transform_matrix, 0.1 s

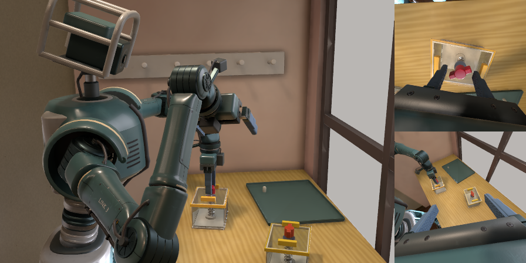R 356 -194 428, 38 70 -61, 91 -40 11, 110. L 341 257 119, 1 0 -100, 22 98 0, 60. Base. Camera 270 -1183 684, 2 97 -25, 100 -3 -2
right matrix: 0.166 0.911 0.379 0.356 0.598 -0.398 0.696 -0.194 0.784 0.111 -0.610 0.428; gripper: 0.110
left matrix: -0.976 0.219 0.006 0.341 0.219 0.976 -0.001 0.257 -0.006 0.000 -1.000 0.119; gripper: 0.060
base: 0.000 0.000 0.000

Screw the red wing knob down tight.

left matrix: -0.964 -0.264 0.008 0.341 -0.264 0.964 -0.002 0.257 -0.007 -0.004 -1.000 0.119
